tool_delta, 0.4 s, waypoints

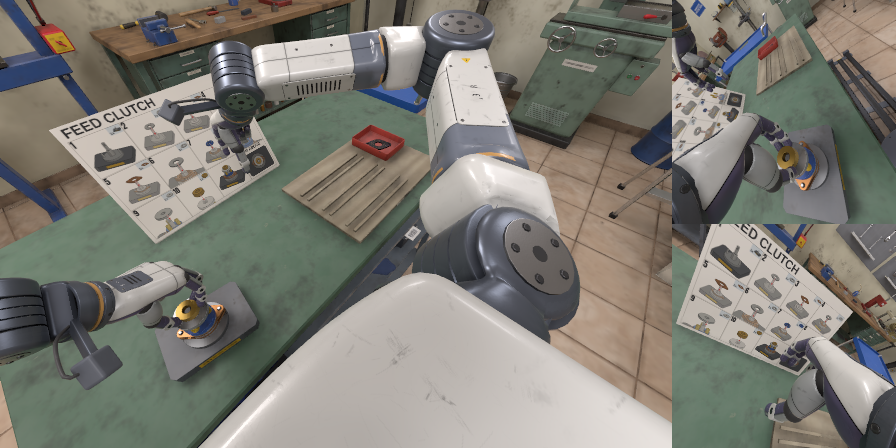R -222 355 473, 0 100 0, -62 0 79, 69, tips 15 5 124, 24 89 126, 6 89 125, -10 40 66, -22 39 60. L -257 435 158, 0 100 0, -45 0 -89, 28, tips 13 -24 124, 24 -67 126, 6 -68 125, -10 -42 56, -22 -42 50. Base. Camera 549, 0 78 62, 100 0 0

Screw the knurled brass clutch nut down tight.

R499500500500500500501t500499500i500501500m500501500r500500500l501500499 L500499500500500514485t502484496i498511497m500507498r500501501l501501500 B500500500
